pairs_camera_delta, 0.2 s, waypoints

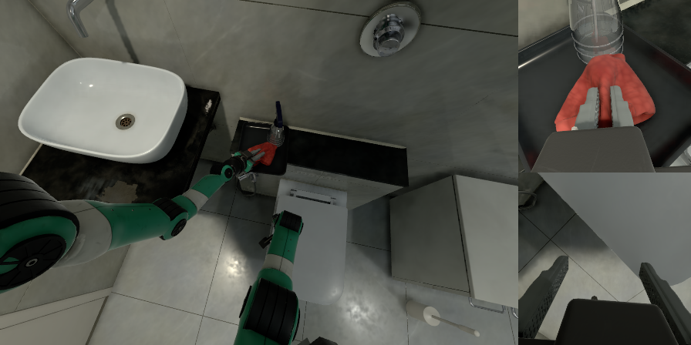R 82 229 766, 0 36 93, 50 81 -31, 80. L 5 -87 863, 55 -36 75, 74 63 -24, 12. Base. Camera 1465, 0 -36 -93

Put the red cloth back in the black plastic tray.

R: position x=+0 y=+0 z=+0 | L: position x=-1 y=+3 z=+5 rotation rx=-0.2 ry=+0.0 rz=+0.3 grip=-5 | base forward=+0 left=+0 turn_left=+0.0
